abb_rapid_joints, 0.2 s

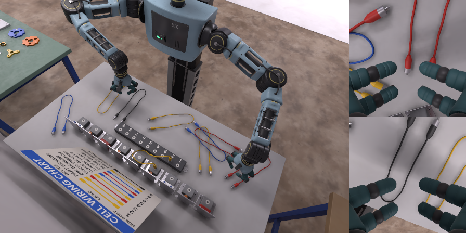R joints 95 42 -113 125 -98 72 -36, 354 -116 127, 0 0 -100, 50 -87 0, 25, tips 19 -21 109, 19 21 109, -19 21 109, -19 -21 109. L joints 17 80 -32 76 84 -73 -124, 397 572 72, 0 -1 -100, 43 91 -1, 25, tips 19 21 109, 19 -20 109, -19 -20 109, -19 21 109. Torso joints 770. Base. Camera 807 419 930, -49 -24 -84, -52 85 6
T_ROB_R: MoveAbsJ [95.4,41.8,-113.3,124.9,-98.2,71.7,-36.1], vmax, fine, tool0;
T_ROB_R: g_MoveTo 25.1;
T_ROB_R: Set_thumb [18.6,-20.6,109.4];
T_ROB_R: Set_index [18.6,20.8,109.3];
T_ROB_R: Set_middle [-18.6,20.8,109.3];
T_ROB_R: Set_ring [-18.6,-20.8,109.2];
T_ROB_L: MoveAbsJ [17.2,79.7,-32.2,76.4,83.9,-73.4,-123.5], vmax, fine, tool0;
T_ROB_L: g_MoveTo 25.0;
T_ROB_L: Set_thumb [18.6,20.7,108.9];
T_ROB_L: Set_index [18.6,-20.5,109.0];
T_ROB_L: Set_middle [-18.6,-20.2,109.1];
T_ROB_L: Set_ring [-18.6,20.8,108.6];
Set_torso [769.6];
Set_base [0.0,0.0,0.0];

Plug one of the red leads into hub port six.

T_ROB_R: g_MoveTo 25.4;
T_ROB_R: Set_thumb [18.6,-21.3,109.4];
T_ROB_R: Set_index [18.6,20.3,109.2];
T_ROB_R: Set_middle [-18.6,20.3,109.2];
T_ROB_R: Set_ring [-18.6,-20.3,109.2];
T_ROB_L: MoveAbsJ [17.3,77.4,-32.8,74.2,82.5,-72.5,-126.0], vmax, fine, tool0;
T_ROB_L: g_MoveTo 25.2;
T_ROB_L: Set_thumb [18.6,20.2,108.3];
T_ROB_L: Set_index [18.6,-21.0,108.8];
T_ROB_L: Set_middle [-18.6,-20.7,108.8];
T_ROB_L: Set_ring [-18.6,21.0,108.8];
Set_base [-0.1,0.1,0.0];
